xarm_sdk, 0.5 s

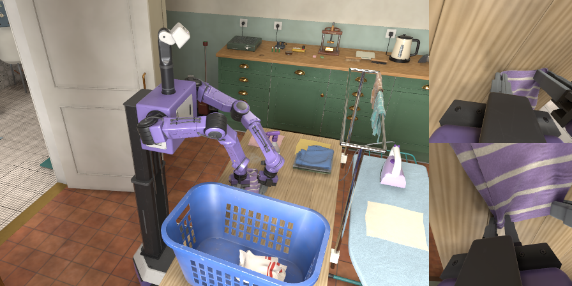R 427 -33 815, 1 0 -100, 94 35 2, 20. L 530 20 819, -24 -9 -97, -90 -36 26, 3. Base. Camera 761 -1435 2032, -27 80 -53, 95 31 -1
right.set_servo_cartesian([427.4, -32.7, 814.7, 179.1, 0.0, 110.7])
right.set_gripper_position(183)
left.set_servo_cartesian([529.7, 20.4, 818.8, 165.1, 0.0, -68.4])
left.set_gripper_position(26)
base.move(0.0, 0.0, 0.0)

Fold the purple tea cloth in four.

right.set_servo_cartesian([434.4, -30.5, 812.4, 179.5, -0.2, 110.7])
right.set_gripper_position(88)
left.set_servo_cartesian([530.2, 20.4, 818.4, 165.0, 0.1, -68.4])
left.set_gripper_position(53)
